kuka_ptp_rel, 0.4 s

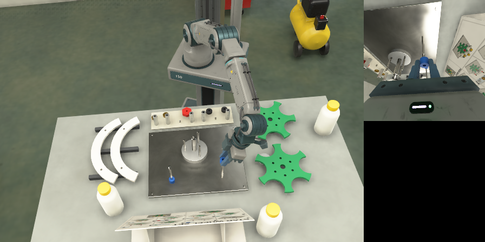R joints -39 53 -8 58 -18 75 -74, 643 297 139, 16 -38 -91, 92 39 0, 23. Torso joints 550. Base. Camera 1306 450 1259, -56 -26 -79, -34 94 -7

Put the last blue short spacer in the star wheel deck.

PTP_REL {A1 -0.90, A2 3.87, A3 -1.71, A4 2.72, A5 1.22, A6 -6.21, A7 1.68}
GRIP(0.0)
